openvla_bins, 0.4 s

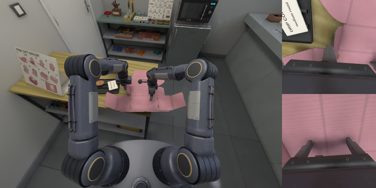R 79 0 863, 0 58 81, -1 -81 58, 100. L -126 -46 839, -1 59 81, 100 -1 2, 0. Base. Head 0 54. Camera 717, 0 -58 -81

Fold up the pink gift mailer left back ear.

129 128 128 128 128 128 231 154 130 130 128 128 128 0 128 128 128 128 128
